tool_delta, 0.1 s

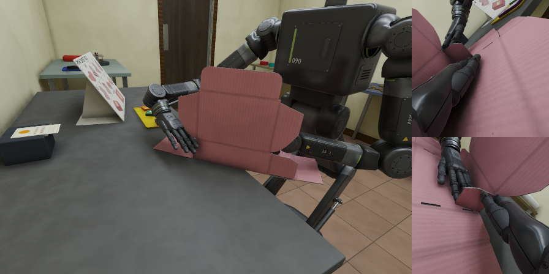R -69 357 632, 19 96 -23, 59 -29 -76, 29, tips 54 104 74, 18 146 93, 4 150 106, -18 145 98, -40 123 85. L 103 410 618, -38 92 5, 91 39 -12, 28, tips 55 -104 74, 27 -142 99, 3 -152 103, -18 -143 99, -36 -123 86. Base. Camera 1143, 2 43 90, 100 -5 0

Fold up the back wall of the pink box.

R524498516500498502501t503499501i513500500m500503496r500501500l500500500 L499505511490501500485t500500500i497501500m508509509r500502502l496499498 B500500500
